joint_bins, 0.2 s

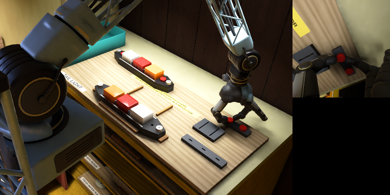R joints 9 54 -14 98 21 29 2, 720 -229 41, 3 -2 -100, 79 -61 4, 21, tips 0 -24 159, 30 125 157, 0 20 160, -30 124 157. Torso joints 638. Base. Camera -221 -559 827, 63 50 -60, 64 -76 4

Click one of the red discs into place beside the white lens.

128 128 128 128 128 128 128 33 128 127 127 128 127 129 128 128 127 128 127 129 128 128 128 128
